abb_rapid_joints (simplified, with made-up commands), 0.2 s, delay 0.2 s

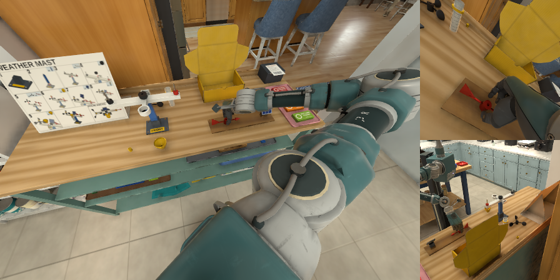R joints 73 101 -99 123 39 -49 75, 394 -442 35, 1 1 -100, 87 -49 0, 20, tips 15 23 125, 15 72 125, 6 44 74, -10 40 66, -22 40 59. Torso joints 717. Base. Head -44 56. Camera 103 -55 557, 41 -38 -83, -69 -73 0
MoveAbsJ [73.2,100.9,-98.6,122.7,39.3,-49.5,75.1], v10, fine, tool0;
g_MoveTo 19.9;
Set_thumb [15.2,23.1,124.7];
Set_index [15.2,72.3,125.3];
Set_middle [5.9,43.6,73.9];
Set_ring [-9.8,40.0,66.2];
Set_little [-21.7,39.5,59.0];
Set_torso [717.5];
Set_base [0.0,0.0,0.0];
Set_head [-43.5,55.9];

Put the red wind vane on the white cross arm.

MoveAbsJ [72.9,100.6,-99.0,122.4,38.5,-49.0,75.9], v10, fine, tool0;
g_MoveTo 9.5;
Set_thumb [15.3,30.6,124.8];
Set_index [15.3,64.8,125.4];
Set_middle [5.8,43.8,74.2];
Set_ring [-9.8,40.0,66.3];
Set_little [-21.4,39.5,58.4];
Set_base [0.0,-0.1,0.0];
Set_head [-43.4,55.8];
